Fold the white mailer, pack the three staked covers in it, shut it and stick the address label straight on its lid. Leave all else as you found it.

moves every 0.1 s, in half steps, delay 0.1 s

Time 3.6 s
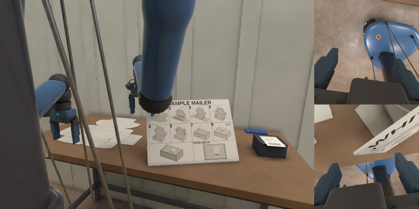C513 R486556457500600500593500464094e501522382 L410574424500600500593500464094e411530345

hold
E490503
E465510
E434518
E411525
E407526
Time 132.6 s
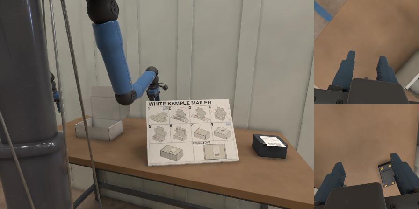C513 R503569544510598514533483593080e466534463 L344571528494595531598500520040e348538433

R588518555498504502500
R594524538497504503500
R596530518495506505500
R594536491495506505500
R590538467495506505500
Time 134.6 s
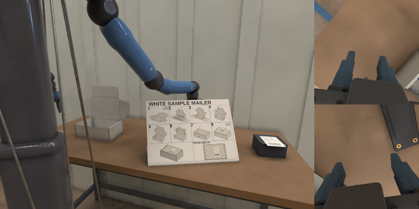C513 R555592524496600497546505588080e499517474 L344572528494595531598500521040e348538433

B485479523
B481474529
B479470534
B477467537
B477466538
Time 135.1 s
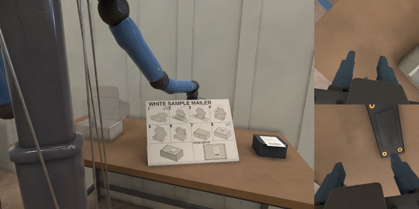C513 R557592533496600496537505593080e505517477 L346571514490595530595500531040e359538422

B478467538
B480470535
B482475529
B486481522
B491487515
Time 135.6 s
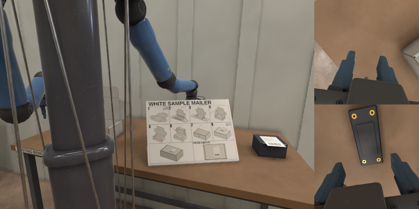C513 R558592545496600496524505597080e515517483 L352571498486595529590500543040e378538406

hold
hold
hold
hold
hold
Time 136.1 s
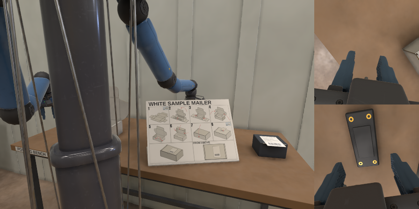C513 R557592546497600496523505597080e515517483 L351572497486595529590500544040e380538405

hold
R489530499504502497500
R473556500507506495500
R472556501
R483544502504502497486
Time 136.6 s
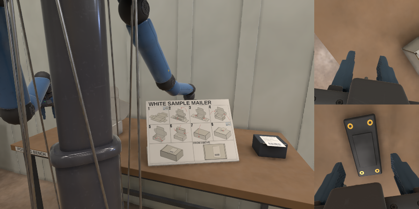C513 R554601546499600499526501597080e513519482 L352571497486595529590500544040e380538405

R495538502
R501536498
R503520499
hold
hold
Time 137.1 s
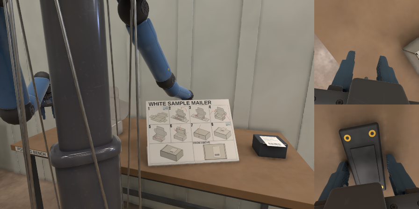C513 R553608546499600500526500597066e514517484 L352571497486595529590500544040e379538405

R498498499500500500474
hold
R500500500
hold
hold
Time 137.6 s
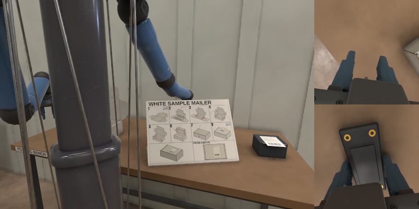C513 R553608546499600500526500597054e514517484 L352572497486595529590500544040e379538405

hold
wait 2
R500494500
R500466500
R500434500
R499420497
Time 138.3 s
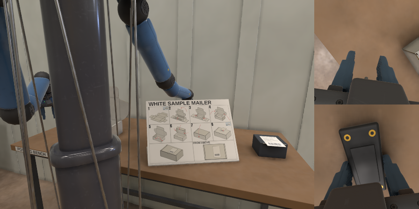C513 R553603546500600500526500597054e512521481 L352572497486595528590500544040e379538405

R499424497500500500500
R500454500
R500486500
hold
hold
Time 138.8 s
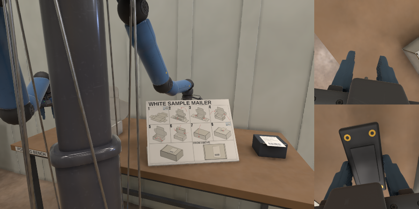C513 R553590546500600500526500597054e510522479 L352571497486595529590500544040e379538405

hold
hold
R498498499
hold
hold
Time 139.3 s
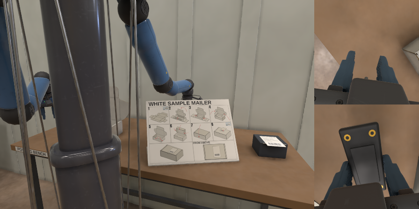C513 R553590546500600500526500597054e510522479 L352571497486595529590500544040e379538405

hold
R471474525503496499500 L475492483504490500500
R439448552507492499500 L453482464509478500500
R425436558508492497500 L443480457511474501500
R421438551510492498500 L445482458511476501500
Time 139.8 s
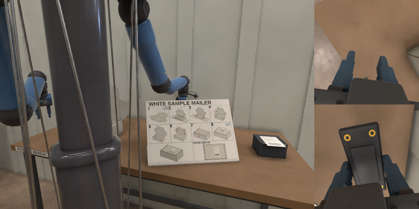C513 R543582555501600504522496598054e506523481 L344569491482593531583497556040e380539400

R419440548509490500500 L466488475506486501500
R419442543509490500500
R418442541509490500500 L502498501500498500500
R414444536508490502500
R410444530508490502500 L500500500
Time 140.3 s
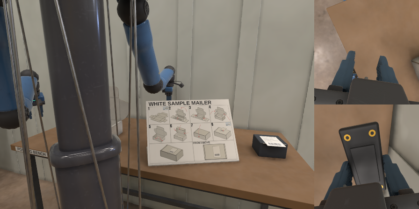C513 R519566566501599513512487598054e497523484 L340567488480592533579496561040e380539398

R408444524509490500500
R405446518511490501500
R405446514510488503500
R405448509510488503500
R404450506510488503500
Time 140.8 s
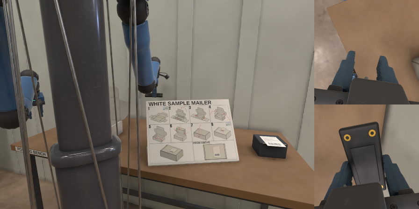C513 R496552571498598521503479598054e489524485 L339567487480592533579496561040e380539398

R403452499510488503500
R402452494510488503500
R400454488512486504500
R399454486511486506500
R401454482511486506500
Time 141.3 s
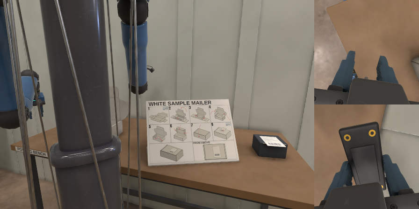C513 R466538569492595531492468594054e477525484 L340567488480592533579496561040e380539398

R401454478511486506500
R402458472511486506500
R402458467511486506500
R404460464511486506500
R404460459511486508500
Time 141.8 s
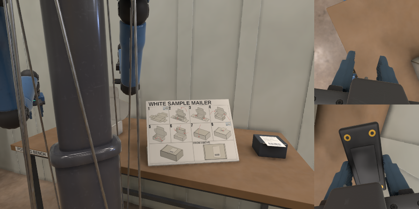C513 R439526562483590540481458589054e467525481 L340567488480592533579496561040e380539398

R407464454511484510500
R407466449509484509500
R408474443507486508500
R411482438505486507500
R413494434501486507500
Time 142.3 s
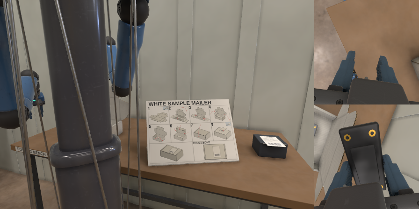C513 R413518547471585544473449582054e458527474 L340567488480592533579496561040e380539398

R415508429497486505500
R423524426494488503500
R431538425488490501500
R440556428484494496500
R452570432483496493500
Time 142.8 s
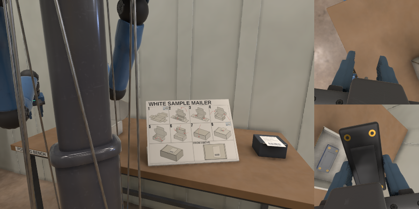C513 R394525529465587535466454582054e453529466 L339567487480592533579496561040e380539398

R465584437480498490500
R477590441480500487500
R490594445479502484500
R500598448480502483500
R509600448481504481500
